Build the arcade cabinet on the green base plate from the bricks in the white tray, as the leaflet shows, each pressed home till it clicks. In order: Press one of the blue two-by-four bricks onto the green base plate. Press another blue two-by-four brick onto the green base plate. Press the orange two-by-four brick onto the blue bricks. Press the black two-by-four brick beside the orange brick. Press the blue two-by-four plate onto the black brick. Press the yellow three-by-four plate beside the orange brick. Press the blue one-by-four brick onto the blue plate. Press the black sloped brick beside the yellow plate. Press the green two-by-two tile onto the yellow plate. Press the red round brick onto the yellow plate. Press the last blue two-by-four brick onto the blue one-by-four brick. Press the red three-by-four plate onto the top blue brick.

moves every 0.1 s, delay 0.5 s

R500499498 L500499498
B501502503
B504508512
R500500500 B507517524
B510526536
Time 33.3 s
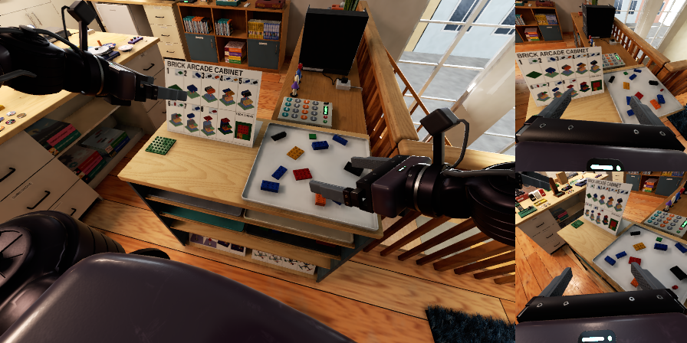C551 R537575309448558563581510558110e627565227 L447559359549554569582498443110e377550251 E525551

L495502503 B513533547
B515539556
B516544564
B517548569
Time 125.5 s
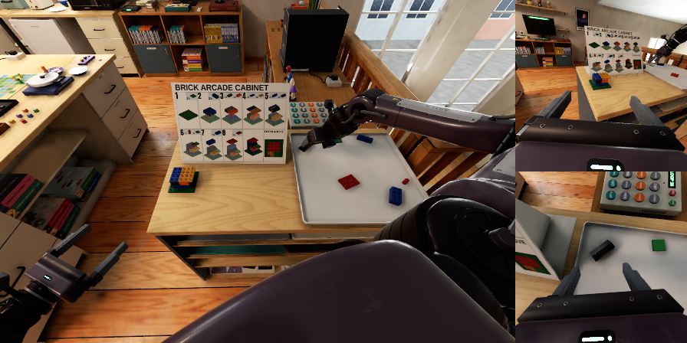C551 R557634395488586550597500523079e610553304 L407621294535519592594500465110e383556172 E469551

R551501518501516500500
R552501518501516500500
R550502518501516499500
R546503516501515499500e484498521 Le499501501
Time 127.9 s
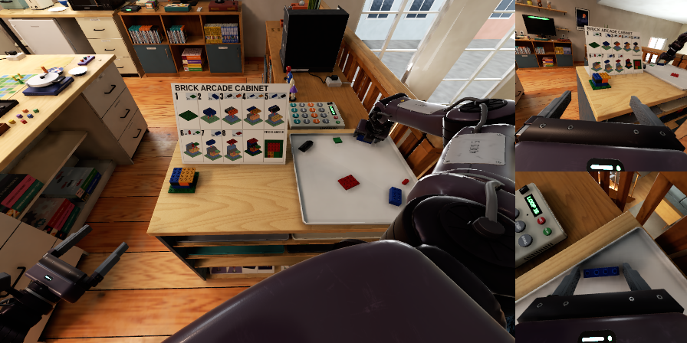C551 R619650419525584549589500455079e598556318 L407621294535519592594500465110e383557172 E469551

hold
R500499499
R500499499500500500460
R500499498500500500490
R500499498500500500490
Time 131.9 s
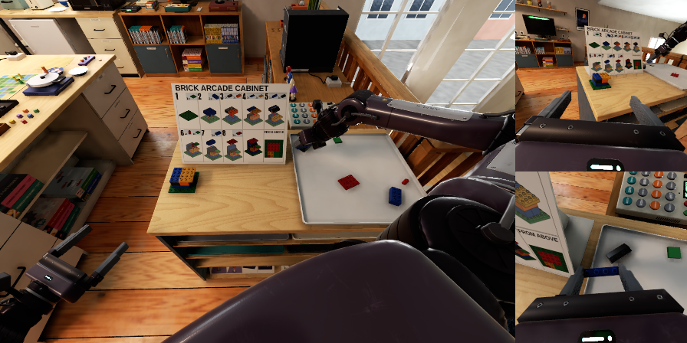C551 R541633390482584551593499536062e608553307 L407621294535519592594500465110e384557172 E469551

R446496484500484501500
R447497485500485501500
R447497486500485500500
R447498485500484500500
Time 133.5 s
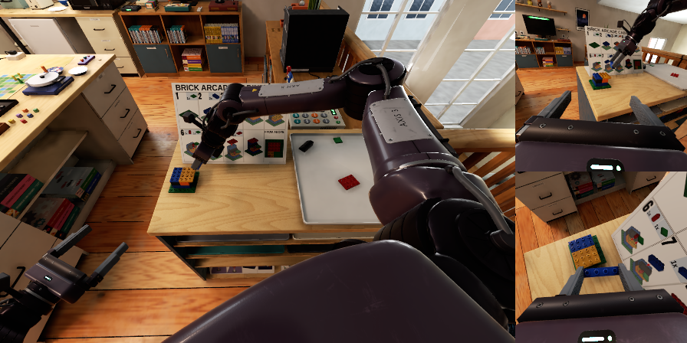C551 R445629364448584513523500597062e552548338 L407621294535519592594500465110e384557172 E469551

R499508499
hold
hold
hold
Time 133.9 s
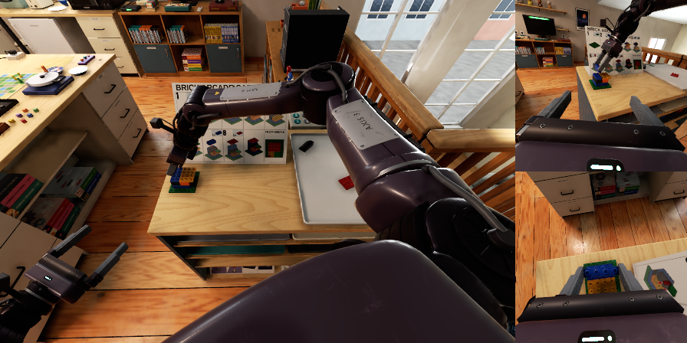C551 R425631359447585501502500600062e532551337 L407621294535519592594500465110e385557172 E469551

hold
hold
R503499500
R504499500
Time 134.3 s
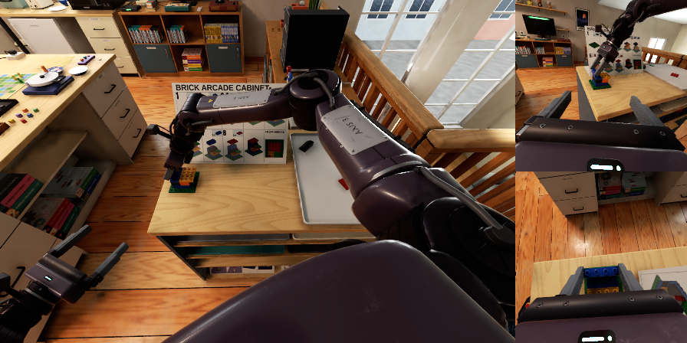C551 R422636358446584499499500600062e529553336 L407621294535519592594500465110e385557172 E469551

hold
R502499500
hold
hold
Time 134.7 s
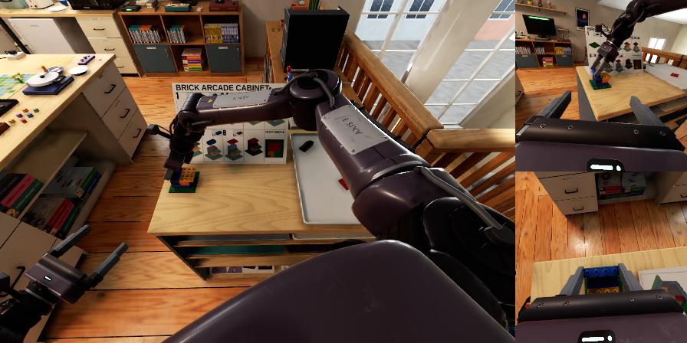C551 R422636358446584499499500600062e529553336 L407621294535519592594500465110e385557172 E469551

hold
hold
hold
R504500498
R505500498
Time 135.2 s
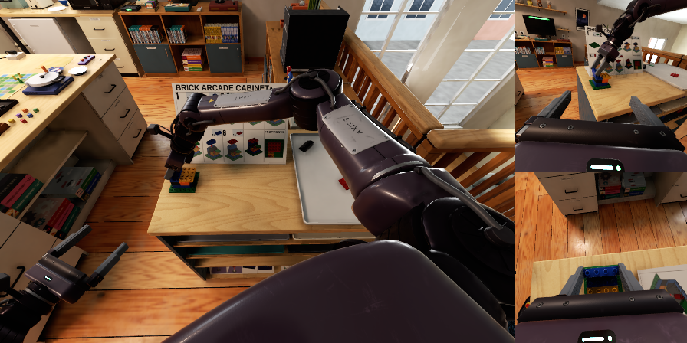C551 R423635358446584499499500600062e529553336 L407621294535519592594500465110e385557172 E469551

R504501499
R502502499
R501502499
R501502499
R502504499
R503507500
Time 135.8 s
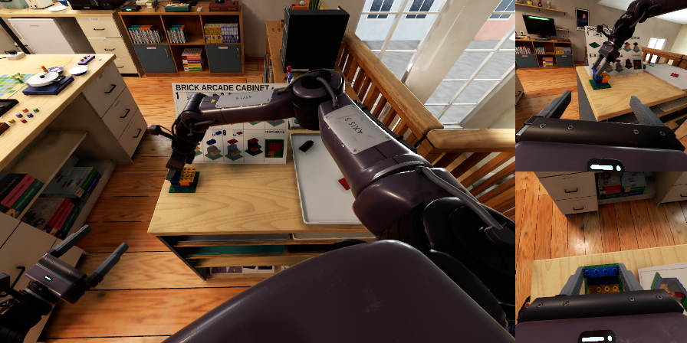C551 R424636358446584499499500600062e530553336 L407621294535519592594500465110e385557172 E469551

R504510500500500499500
R504512500500500497500
R504511500
hold
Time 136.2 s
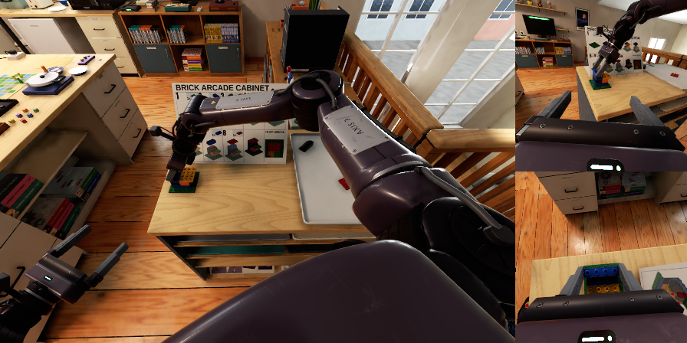C551 R424637358446584499499500600062e530553336 L407621294535519592594500465110e385557172 E469551

hold
hold
hold
R503505499500500499500
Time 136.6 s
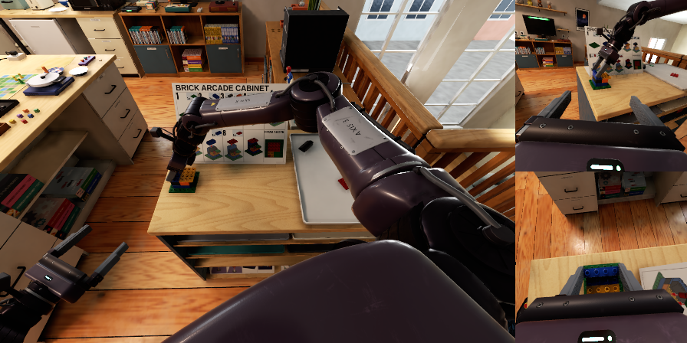C551 R423638358446584500499500600062e529554337 L407621295535519592594500465110e384557173 E469551

R502501499500500500511
R502500499
hold
hold
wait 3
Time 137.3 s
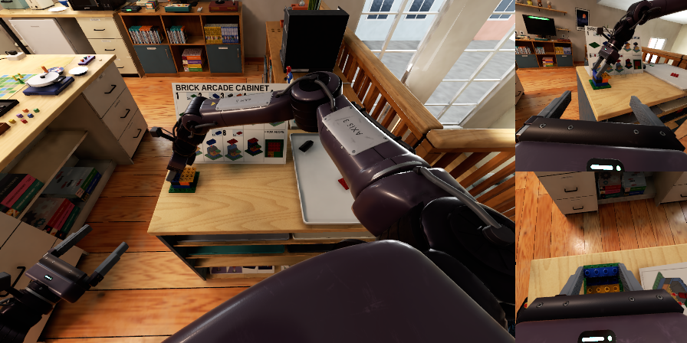C551 R424638358446584499499500600062e530554337 L407621295535519592594500465110e384557173 E469551

hold
R501486500
R501473500
R503461499500501500500e503478500
R508457498500502500505
R524465498500504500500
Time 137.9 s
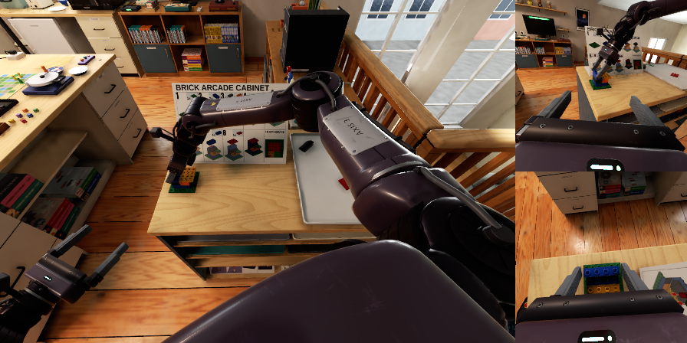C551 R424638358446584499499500600073e530554336 L407621294535519592594500465110e385557172 E469551

R541479498500507500500
R551491498500508499500
R553499497500507499500
R553503497500507500500
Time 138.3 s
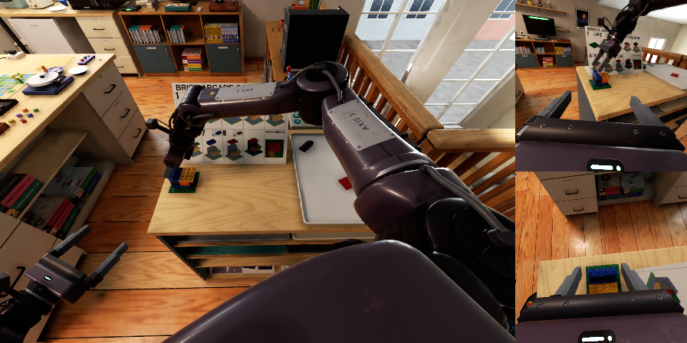C551 R424628358446584500500500600073e532548337 L407621294535519592594500465110e385557172 E469551

R553505497499507500500
R553505498499507499500
R553506499500508499500
R553506501500508499500e543502482
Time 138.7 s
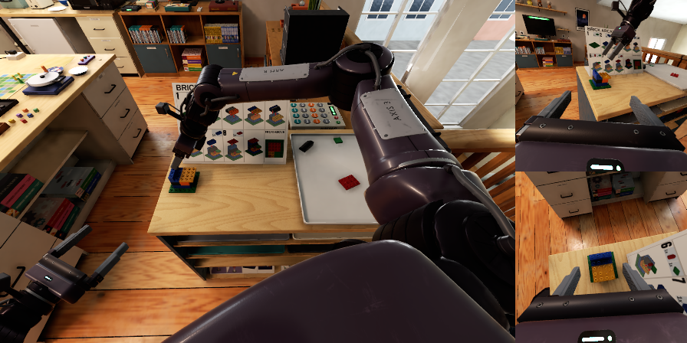C551 R439617357447584505509499600078e549543338 L407621294535519592594500465110e385557172 E469551

R553505504500507499500
R551504509500507500500
R551506512499507500500
R550506516499507499500
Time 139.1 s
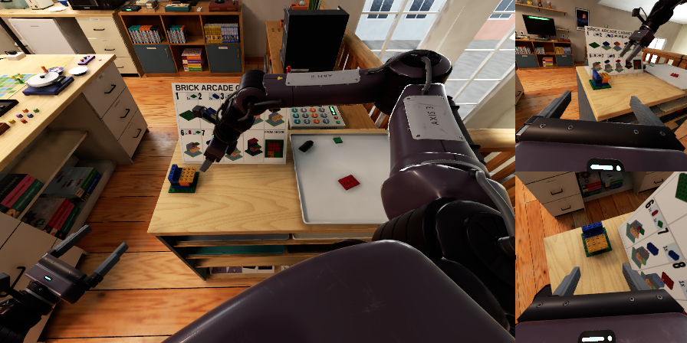C551 R462619357448585511520500598078e571544335 L407621294535519592594500465110e384557172 E469551

R548505519500508499500
R547505523500508499500
R546505526500507499500
R544505529500507499500
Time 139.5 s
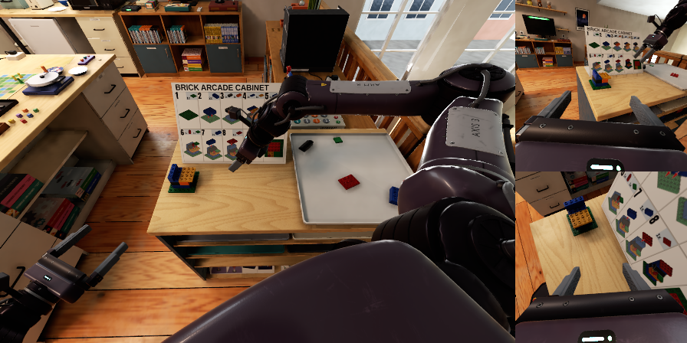C551 R485621359450585517531499595078e590546325 L407621294535519592594500465110e384557172 E469551

R541505532500508500500
R540505534500508500500
R539504535500508499500
R538504536500508499500
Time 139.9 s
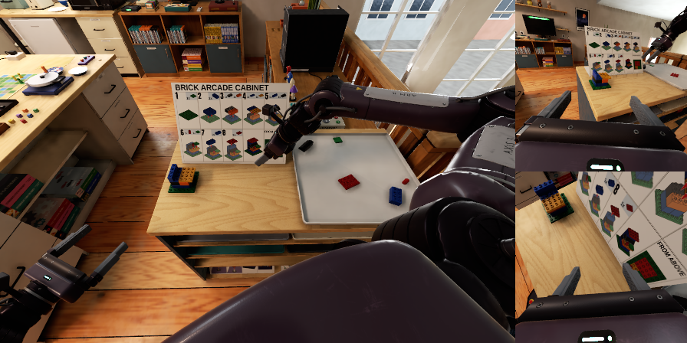C551 R506624368453585522542500591078e602550315 L407621294535519592594500465110e384557172 E469551

R537505535500507500500e494497508
R537508535500507500500e492495509
R536511533500508499500
R528518526500507499500
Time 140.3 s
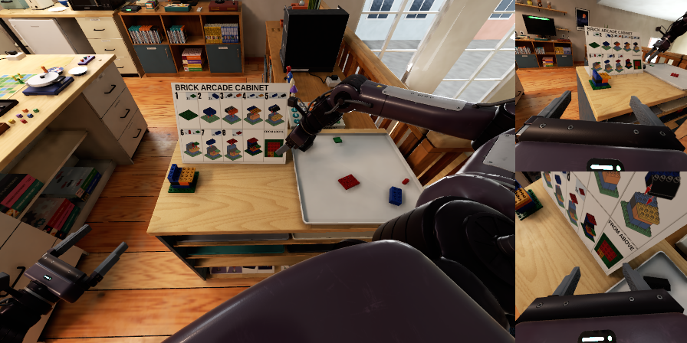C551 R525626383456586527552500585078e606551310 L407621294535519592594500465110e384557172 E469551

R519524517500505499500
R510524508500503500500
R503520501
R500511498
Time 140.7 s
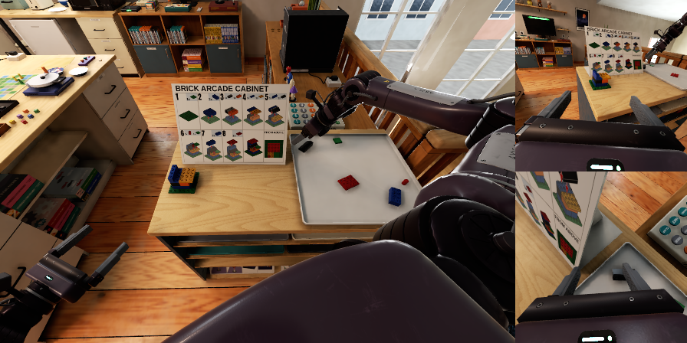C551 R542630399460586531562500579078e604551313 L407622294535519592594500465110e383557173 E469551

hold
hold
hold
hold
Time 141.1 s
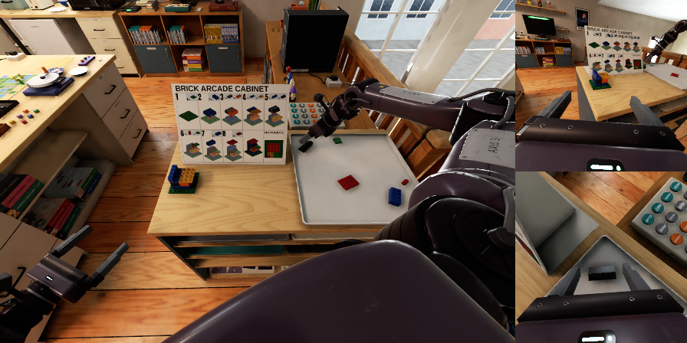C551 R551640408463587533568500574078e599553317 L407622294535519592594500465110e384557172 E469551

R499498499
R498498499
hold
R499499498
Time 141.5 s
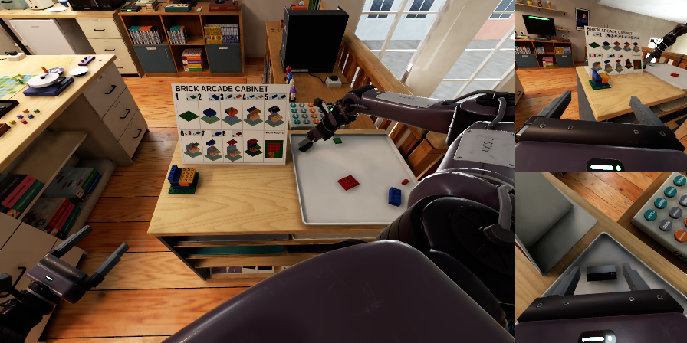C551 R551643408463586534568500574078e599553318 L407622294535519592594500465110e384557172 E469551

hold
hold
hold
hold
hold
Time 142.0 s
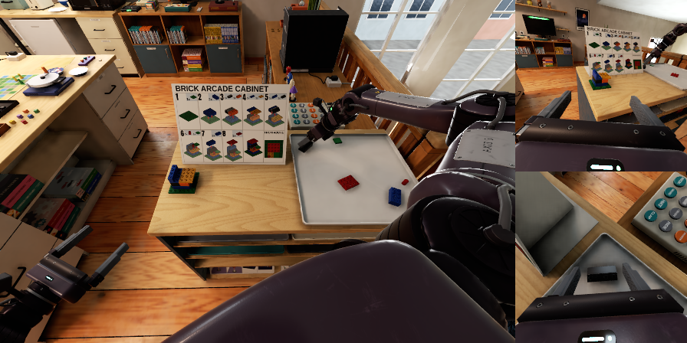C551 R550643408463587534568500574078e599553318 L407622294535519592594500465110e384557172 E469551

R501509499
R502518498
R502519498
R501514499501500499500
R501507498
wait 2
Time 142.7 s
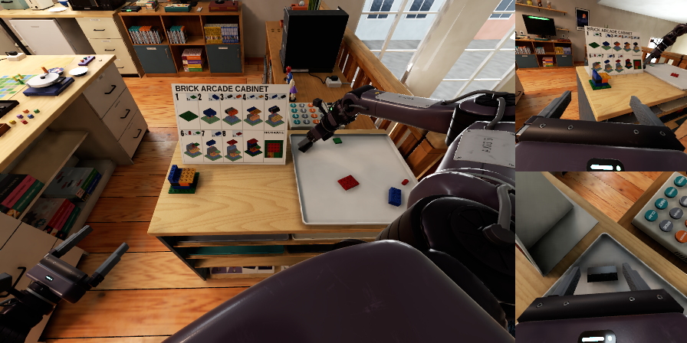C551 R550645408463586534568500573078e598554318 L407622294535519592594500465110e384557173 E469551

R500498499500500500460
R500499499500500500460
R499499499500500500460
hold
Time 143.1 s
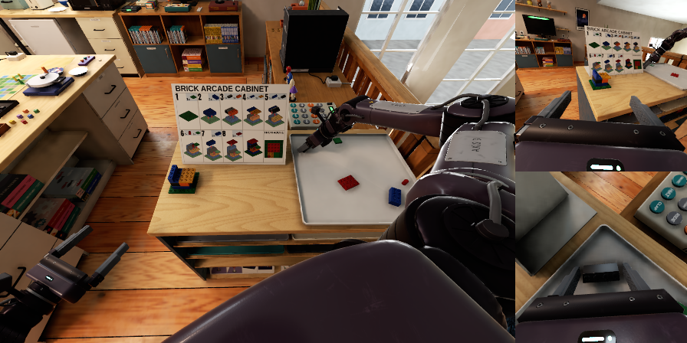C551 R551651408464587534568499574078e597555319 L407622294535519592594500465110e384557172 E469551

R500499499500500500460
R500499499500500500490
R500497498500500500490
R500486497500498500490
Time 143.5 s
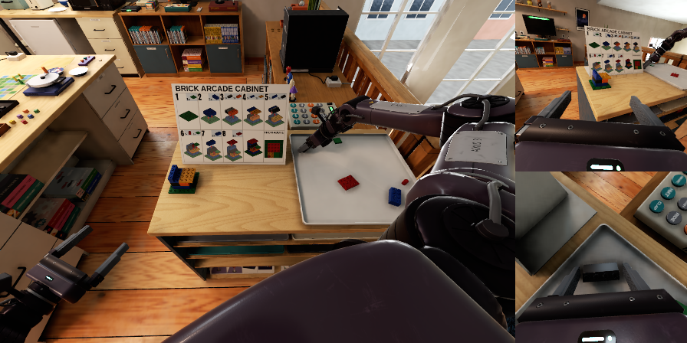C551 R551651408464587534568499574077e597555319 L407622294535519592594500465110e384557172 E469551

R500476495500495500500
R500476484500489500500
R501481472500484500500
R501489465500482500500
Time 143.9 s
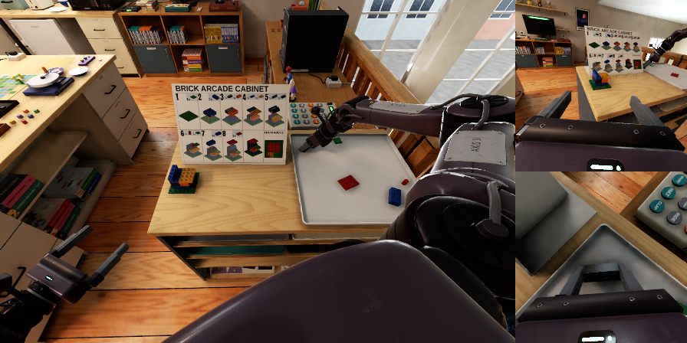C551 R551651408464587534568499574062e597555319 L407622294535519592594500465110e384557172 E469551

R501497463500482500500
R501503463499482500500
R502507464499482500500
R502513467500483500500
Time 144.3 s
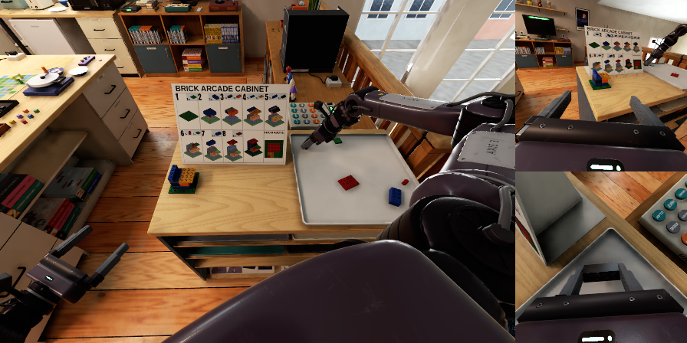C551 R551643403460587530558499581062e601553316 L407622294535519592594500465110e384557172 E469551

R501518473500485500500
R500518485500490500500
R500515494
R500508498499499500500
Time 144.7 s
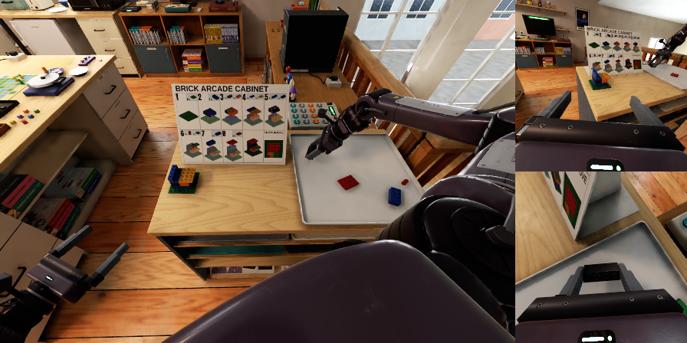C551 R552642387454587517534499594062e607553309 L407622294535519592594500465110e383557173 E469551

hold
R500499499
hold
R500499499501500500516
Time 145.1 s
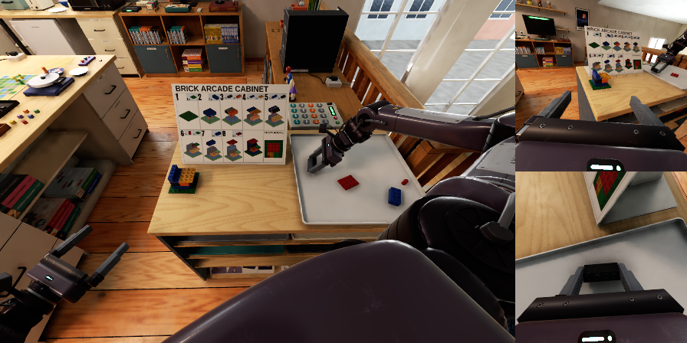C551 R552650378451587508515499599062e608553308 L407622294535519592594500465110e383557173 E469551

hold
hold
hold
hold
hold
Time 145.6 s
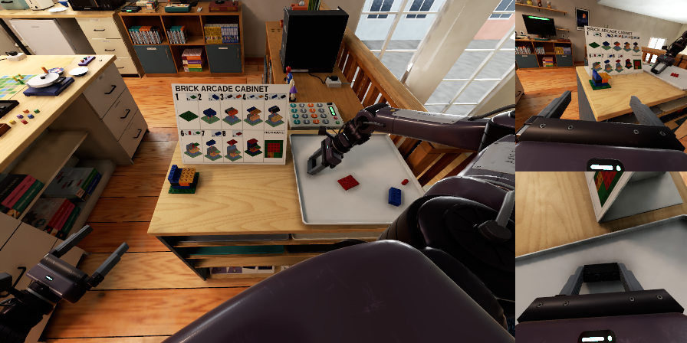C551 R552651378451587508515500599062e607554309 L407622294535519592594500465110e383557173 E469551

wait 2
R500485499
R500473499500501500500
R501475499500506499500
R501483500499511499500
R501490501499516498500
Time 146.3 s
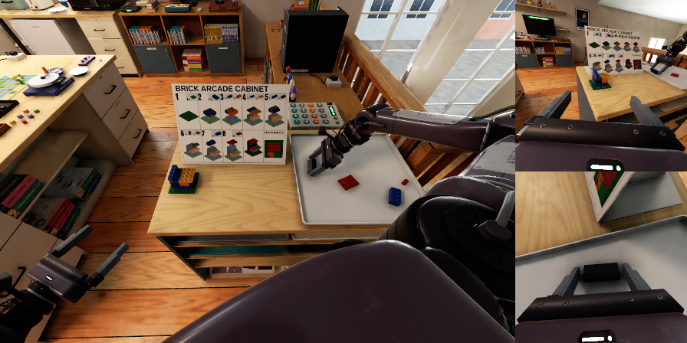C551 R552651378451587508515499599078e607554308 L407622294535519592594500465110e383557173 E469551

R501495501499518498500
R501497501499518498500
R501497500499518498500
R502497500499519498500
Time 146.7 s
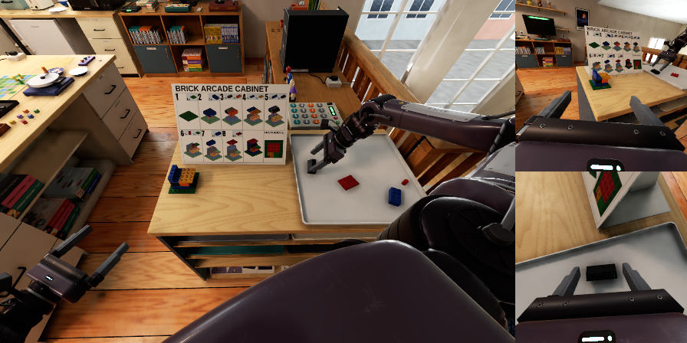C551 R552643378452587510519499598078e610553305 L407622294535519592594500465110e383557173 E469551

R502497500499519498500
R502497501499518498500
R501497501499518498500
R501497500498518498500
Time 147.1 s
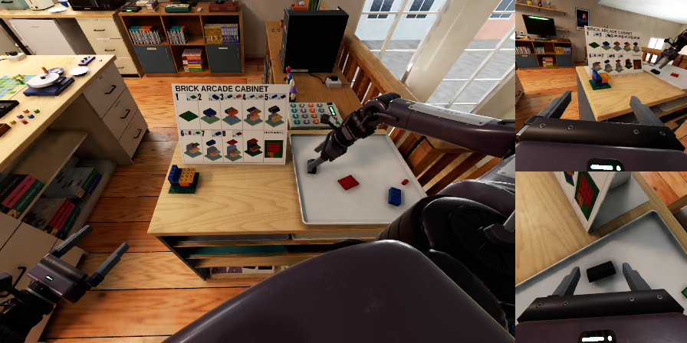C551 R553640379458589520544500590078e612553301 L407622294535519592594500465110e383557173 E469551

R502497499498518498500
R502496499498518499500
R502497499498519499500
R501497500498519499500
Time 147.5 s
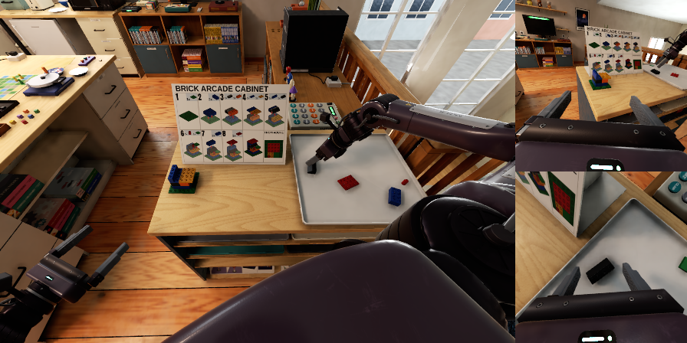C551 R554639380468590529567500574078e613553299 L407622294535519592594500465110e383557173 E469551

R501497499498518499500
R502497499497518499500
R502497499497518499500
R501497499498518499500
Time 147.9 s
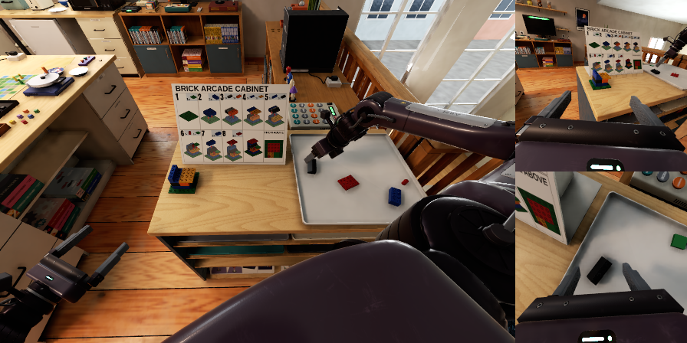C551 R554638380480592534585500552078e613552300 L407622294535519592594500465110e383557173 E469551

R501497498498519500500
R501497498497519500500
R500497498497518500500
R500497499498518500500
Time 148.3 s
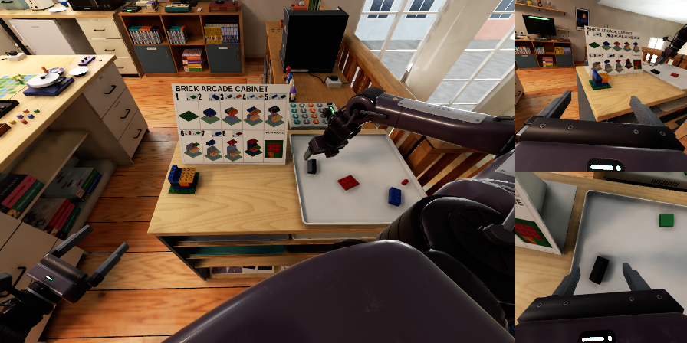C551 R555637380491593534597500525078e611552304 L407622294535519592594500465110e383557173 E469551

R501498498498519500500
R500498498497519501500e488496514 Le499501501
R499498499498518501500
R499497499498518501500
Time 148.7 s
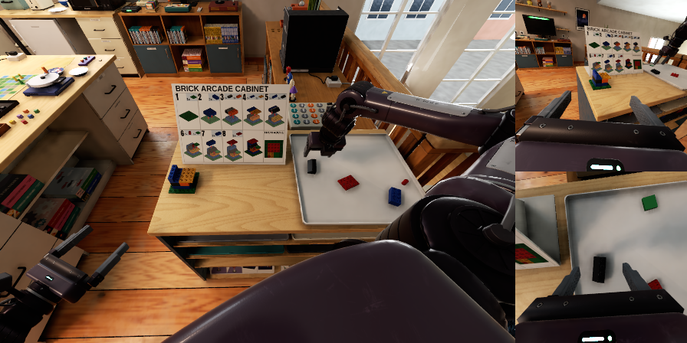C551 R555636380501595532600500497078e607552309 L407622294535519592594500465110e383557173 E469551

R499499497497518501500
R498500498498518501500
R498500498498519501500
R498500498498519502500
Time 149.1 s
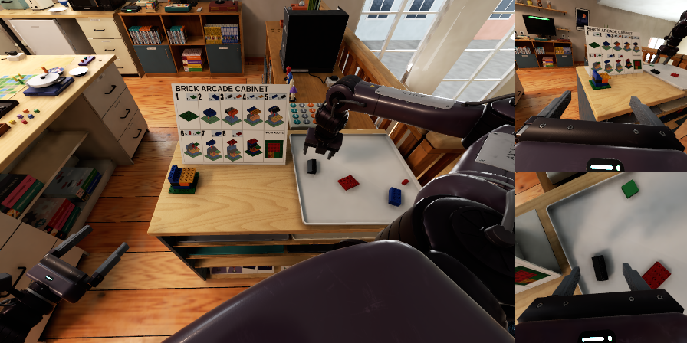C551 R555636379509596527595500468078e603552314 L407622294535519592594500465110e384557173 E469551

R499501498498518502500
R499501498498518502500
R499501498499518502500
R499502498499518502500
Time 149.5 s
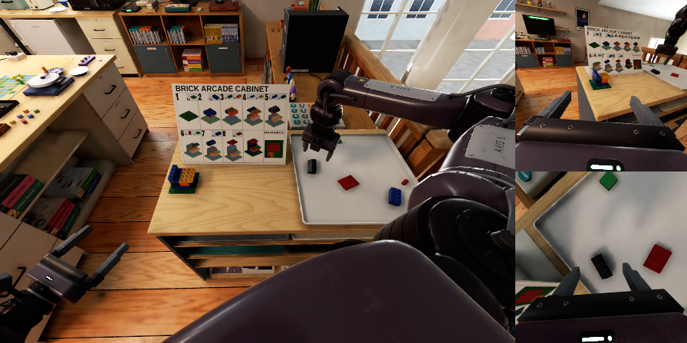C551 R555635379514597520582500443078e599551318 L407622294535519592594500465110e384557173 E469551

R499502498499518502500e492496506 Le499501502
R499502498499518503500e492492505
R499501499499518503500
R500502498499518502500e494496504
